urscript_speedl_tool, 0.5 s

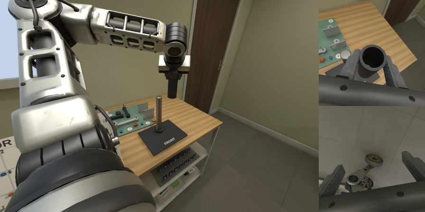R 336 501 -465, 0 100 0, -42 0 -91, 110. L 64 125 486, 11 65 76, 99 0 -14, 44. Base. Head 55 30. Camera 1292, 0 50 87, 100 0 0

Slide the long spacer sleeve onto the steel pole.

speedl(in_tool([0.000, 0.000, 0.000, 0.00, 0.00, 0.00]), a=5) # right
rq_move(0) # right
speedl(in_tool([0.038, -0.127, 0.071, 0.00, 0.01, -0.01]), a=5) # left
rq_move(176) # left
set_base([0.000, 0.000, 0.000])
set_head([0.00, 0.00])
